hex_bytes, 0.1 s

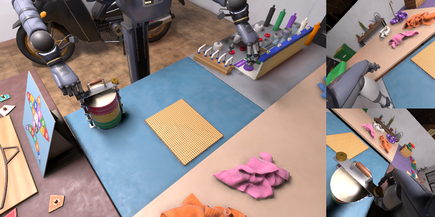R -341 589 576, -1 100 0, 68 1 -73, 19, tips 13 23 124, 18 69 125, 7 45 69, -10 42 62, -22 41 55. L 341 525 748, 0 100 0, -56 0 83, 96, tips 15 12 123, 21 -106 124, 4 -106 125, -13 -107 122, -28 -104 102. Base. Camera 818, 1 76 65, 100 -1 0

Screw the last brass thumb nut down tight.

800800800800800800E457CE82980282A7DF801800800800800800800800800800800800800800800800000800800800800800800800800800800800800800800800800800800
